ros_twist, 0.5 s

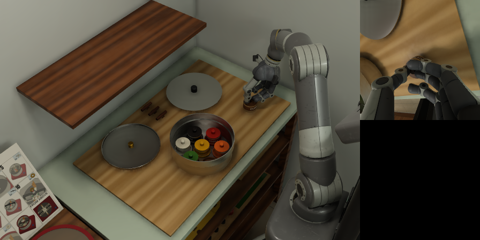R 432 -390 66, 20 26 -95, -58 -75 -32, 9, tips 0 -35 181, 30 -17 152, 0 -3 168, -30 -16 152. Base. Camera 4 872 1321, 37 -58 -73, -86 -50 -4

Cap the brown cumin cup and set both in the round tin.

twist: {linear: {x: 0.002, y: 0.078, z: 0.100}, angular: {x: 0.04, y: -0.03, z: 0.10}}
gripper: {position: 0.000}
thumb: {thumb_x: 0.000, thumb_y: 0.000, thumb_z: 0.000}
index: {index_x: 0.000, index_y: 0.000, index_z: 0.000}
middle: {middle_x: 0.000, middle_y: -0.005, middle_z: -0.006}
ring: {ring_x: 0.000, ring_y: 0.000, ring_z: 0.000}
cmd_vel: {linear: {x: 0.000, y: 0.000}, angular: {z: 0.000}}
